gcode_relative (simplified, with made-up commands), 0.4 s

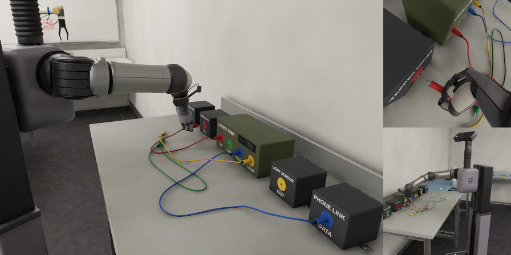R 596 -87 856, 45 25 -85, -55 -68 -49, 0, tips 14 30 91, 16 43 92, 6 38 53, -8 36 47. Base. Camera -336 -860 1292, 73 60 -33, 63 -78 -1

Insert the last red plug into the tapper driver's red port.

G91 G1 X14.2 Y-9.5 Z1.3 A1.7 B2.4 C-0.4 S0.3
